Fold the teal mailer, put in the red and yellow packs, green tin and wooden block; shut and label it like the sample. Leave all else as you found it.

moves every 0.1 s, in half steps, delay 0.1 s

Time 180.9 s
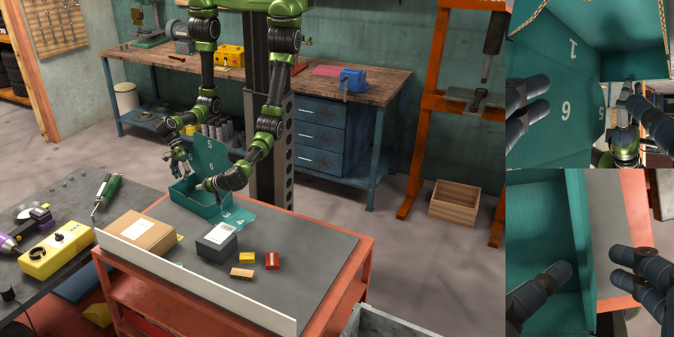C532 R406763666499599490426506567028t500478645i512523646m488523646e434714760 L444747622481560577403500476062t500539645i512460646m488460646e508701660

R501524502t500503500i500496500m500496500 L483478524465542488500t500491498i500507499m500507499
Rt500508498i500495499m500494499 L484482536465540488500t500497500i500505500m500505500
Rt500503500i500498500m500497500 L485486545467540488500t500499500i500501500m500501500
Rt500499500i500496500m500495500 L484490549467538488500t500493500i500505500m500506500
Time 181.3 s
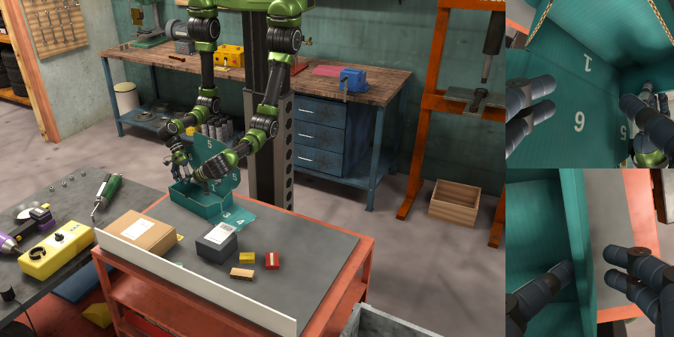C532 R406768666498599490426505567020t500482645i512519646m488518647e435714760 L442744624503575566400504499050t500532644i512465646m488465646e503701662

Rt500497501i500497501 L483490552467538489500t500499500i500502500m500502500
Ri500496500m500495500 L483490554467538489500t500497500i500505500m500505500
Ri500496500m500495500 L483490554467538489500t500499500i500501500m500501500
Ri500495500m500495500 L485490553467538488500t500491498i500506499m500507499
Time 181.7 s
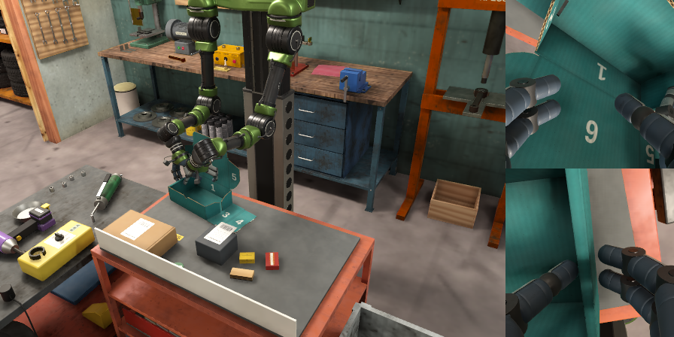C532 R406768666498599490426505567016t500481645i512515647m488514647e435714760 L439743631520585548402512518045t500530645i512468646m488468646e500703668

Ri500495500m500495500 L485492553467538488500t500499500i500502500m500502500
Ri500495500m500495500 L486492555467538488500t500497501i500504501m500504501
Ri500495500m500495500 L485492553467538489500i500504501m500503501
Ri500495500m500495500 L485492553465538490500t500497501m500504501
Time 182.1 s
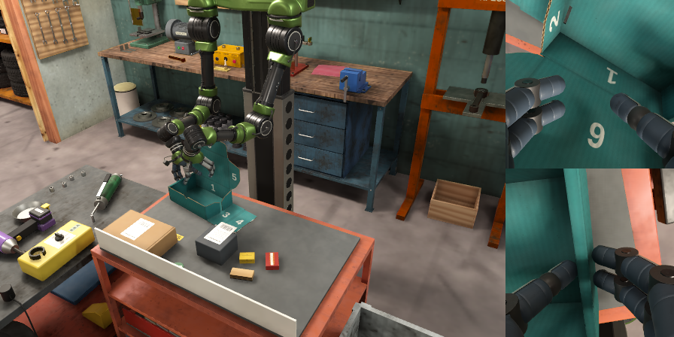C532 R406768666498599490426505567011t500481646i512510647m488509647e435714760 L437741639534590526409524535038t500527645i512472646m488472646e497704675

Rt500503499i500499499m500498499 L488492554464536493500t500496500i500505500m500505500
R503502501t500515494i500491495m500490494 L488492554463536495500t500495500i500505500m500506500
R503508501t500526488i500484491m500482490 L488492554463534497500i500505500m500506500
R503512501t500529484i500479488m500477487 L489492545469530495500t500495499i500504499m500505499
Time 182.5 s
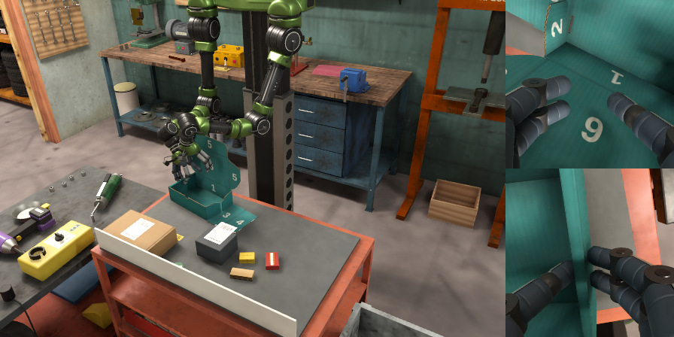C532 R406768666498599490426505567006t500483645i512506646m488506647e434714760 L435740647541591500419536547029t500523646i512477647m488477647e497706683

R501516502 L493494532481522493500t500488496i500509497m500509497
R501518502 Lt500499500i500502500m500501500
Rt500526486 L499500504t500502501
Lt500506502
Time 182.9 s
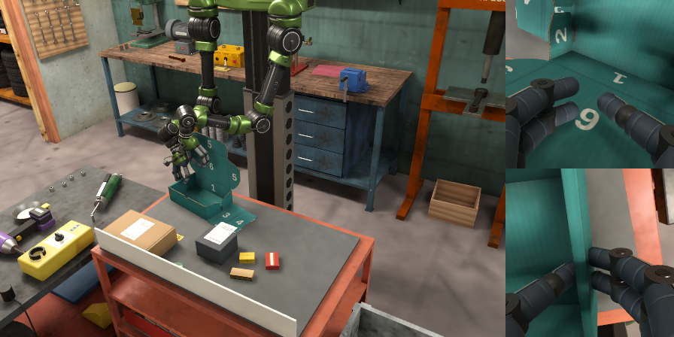C532 R406768666498599489426506567003t500485644i512505645m488505645e434714760 L434739652542589482428545552013t500514643i512484645m488484645e497707688

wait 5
L502500499
hold
hold
L518500515504500499500
